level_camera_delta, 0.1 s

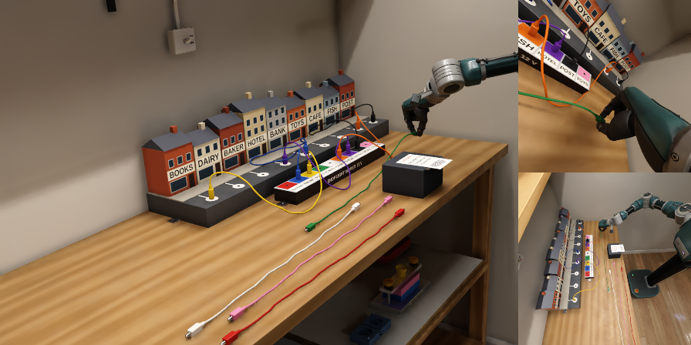R 413 467 1643, 12 96 27, -55 -16 82, 0, tips 15 36 125, 16 58 126, 7 45 62, -10 43 56, -22 42 51. Base. Camera 550, -3 32 95, 100 8 0

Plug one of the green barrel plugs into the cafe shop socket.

R484477509498510517499t502515495i503484494m500500500r500500500l501500501 B500500500
